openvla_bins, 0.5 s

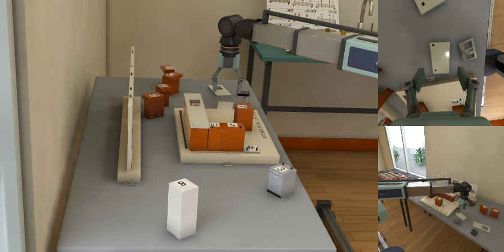R 133 -129 2169, -5 93 36, 99 9 -10, 72. Camera 717, 5 -93 -37

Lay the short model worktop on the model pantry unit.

128 129 129 128 128 128 192
